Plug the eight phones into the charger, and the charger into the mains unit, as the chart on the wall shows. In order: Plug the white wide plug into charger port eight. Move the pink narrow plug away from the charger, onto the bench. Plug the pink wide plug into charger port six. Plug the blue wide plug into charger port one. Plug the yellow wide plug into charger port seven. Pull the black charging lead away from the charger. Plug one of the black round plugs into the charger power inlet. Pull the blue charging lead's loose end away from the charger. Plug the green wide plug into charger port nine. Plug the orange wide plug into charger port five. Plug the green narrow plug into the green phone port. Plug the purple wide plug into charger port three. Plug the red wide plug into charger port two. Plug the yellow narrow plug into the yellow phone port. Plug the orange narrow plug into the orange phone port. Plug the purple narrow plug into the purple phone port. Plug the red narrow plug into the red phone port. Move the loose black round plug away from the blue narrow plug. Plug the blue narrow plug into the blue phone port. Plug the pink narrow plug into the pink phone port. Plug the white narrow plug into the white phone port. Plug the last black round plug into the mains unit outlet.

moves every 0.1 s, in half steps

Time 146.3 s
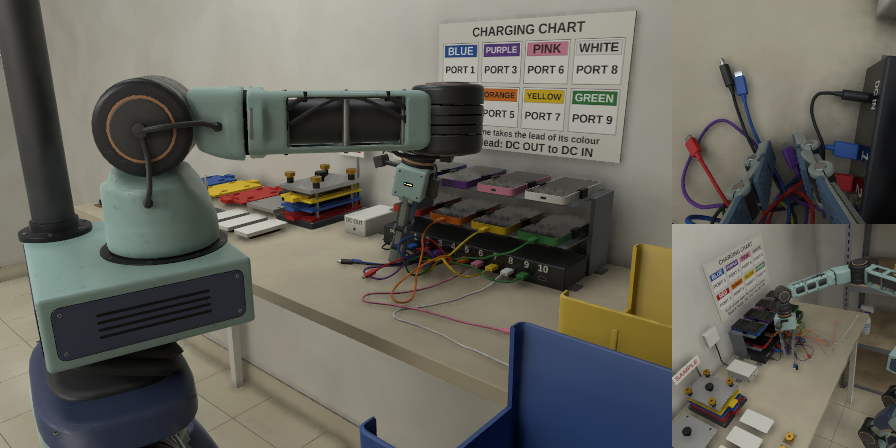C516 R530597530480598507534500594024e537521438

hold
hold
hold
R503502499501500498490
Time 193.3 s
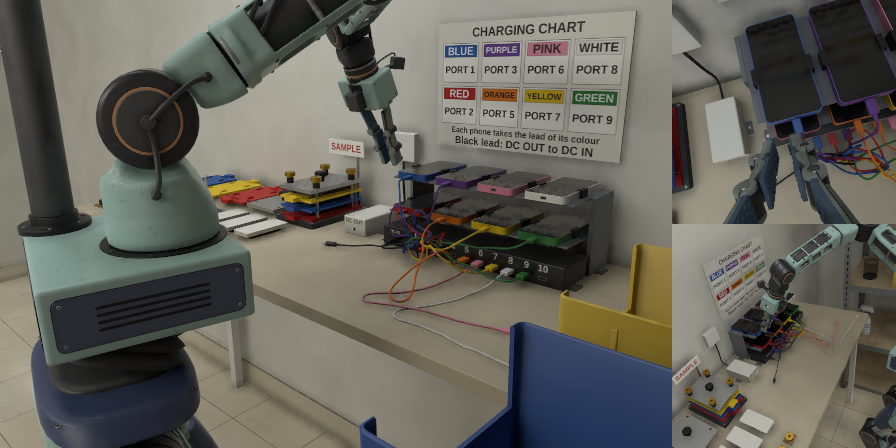C516 R527551551530591529570500429016e521469446

R499500502
hold
hold
R497500497
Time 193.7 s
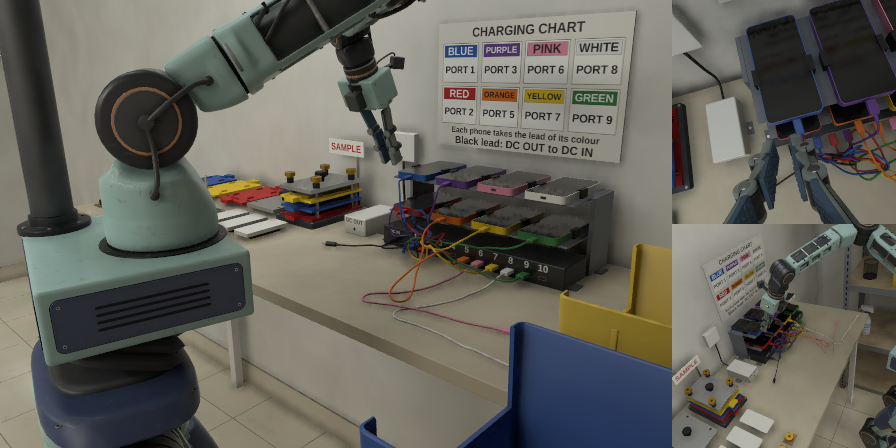C516 R527551551530591529570500429016e523473446

R494502484500506500500
R489502467499512502500
R476502441497520501500e495476472
R471504417498528504503e494468460
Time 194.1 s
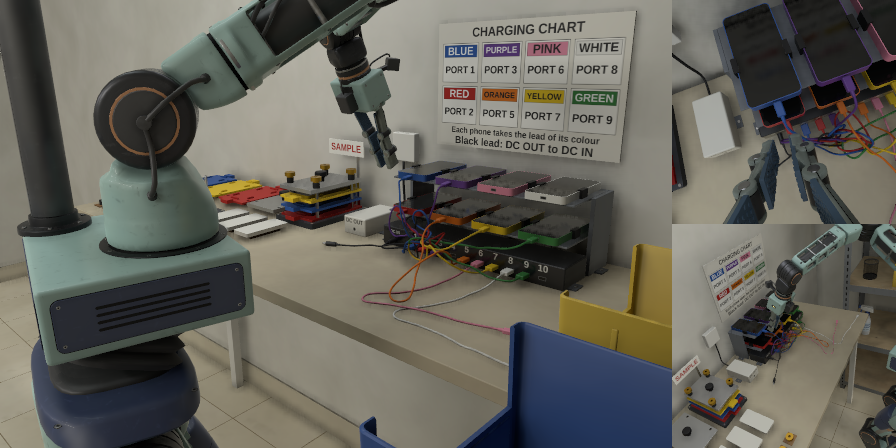C516 R523552541533591525561500421016e523469442

R473510397498532504500e490464448
R485516386498534505500e491468441
R511528387498540505500e496480439
R537538387498544505500e502492442
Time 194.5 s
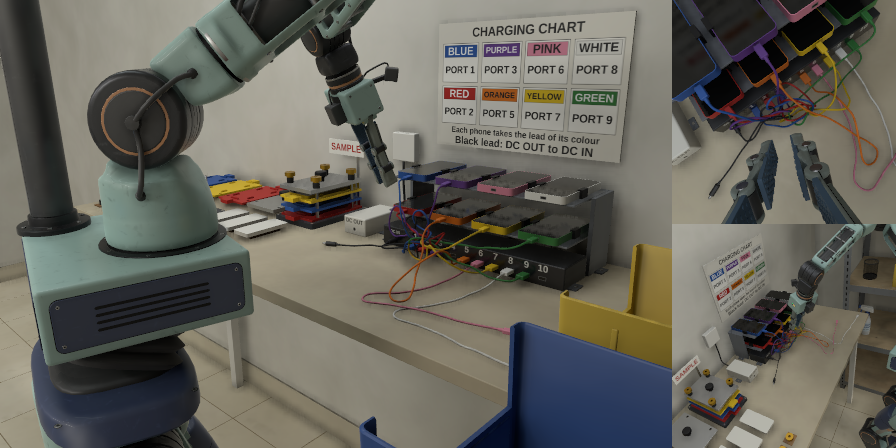C516 R523557517536592515537501407019e521462429

R548544392497542507500e504498441
R550544395497540507500e503500443
R550542395498540505500e502504442
R549542393498540504500e500506441
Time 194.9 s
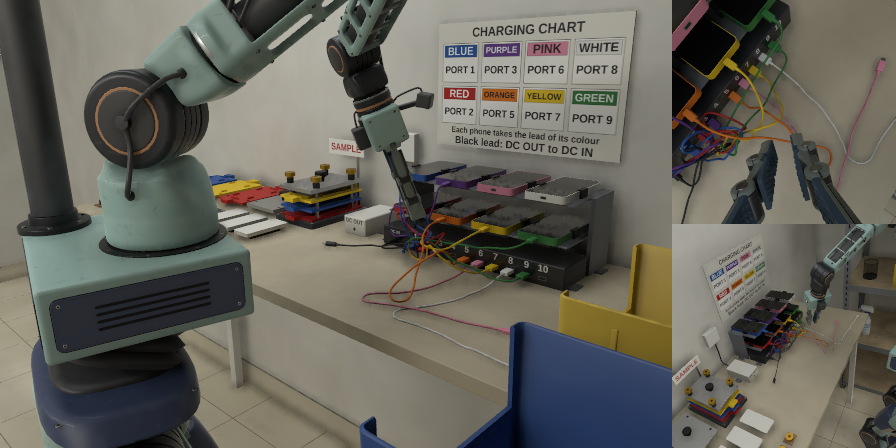C516 R534566494535594503506501400019e522462415

R548540396498540504500e499508443
R550540402498540505500e500512450
R553544410498536504500e503516453
R553544419499530502500e503520458
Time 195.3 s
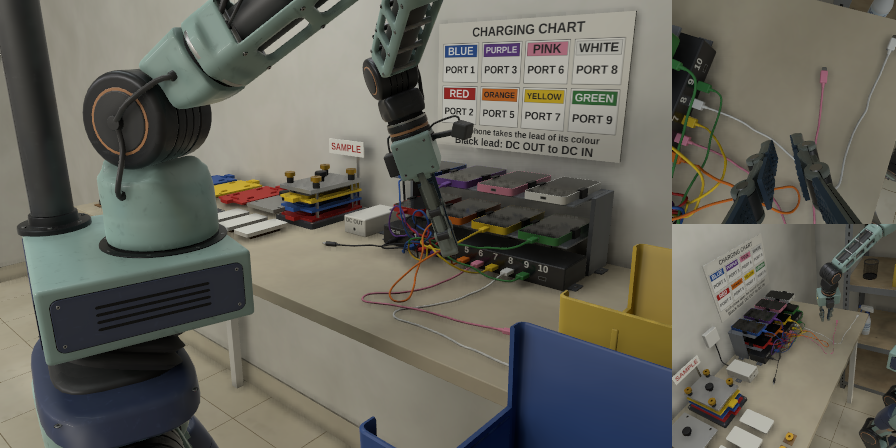C516 R545576473531595493478500402019e522465402

R554544421499530502500e507526459
R557544425499532502500
R555544430501530503500
R551540435501528503500e507528470
